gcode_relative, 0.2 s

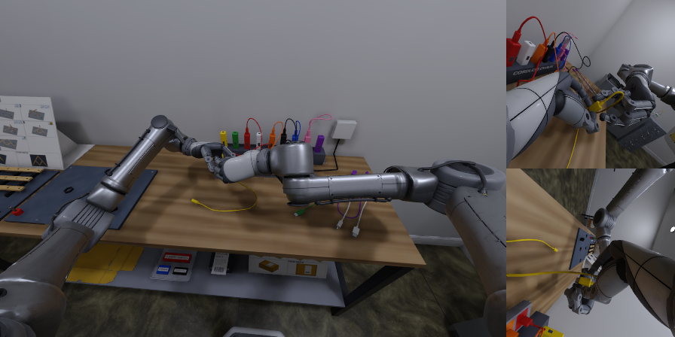R 553 122 177, 73 51 -46, -57 82 0, 15, tips 15 29 134, 16 73 135, 7 47 80, -11 43 71. L 563 129 155, -79 -55 -26, -57 82 0, 2, tips 18 -38 122, 19 -66 123, 7 -48 68, -12 -47 60. Base. Head 4 42. Camera 139 7 555, 74 5 -68, 7 -100 0

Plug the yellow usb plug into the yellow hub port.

T1 G91 G1 X2.0 Y1.2 Z2.4 A-2.5 B1.8 C-0.8 S15.1
T2 G91 G1 X0.0 Y0.0 Z0.0 A0.0 B0.0 C0.0 S0.0
T2 M100 (thumb) 0.0 1.0 0.5
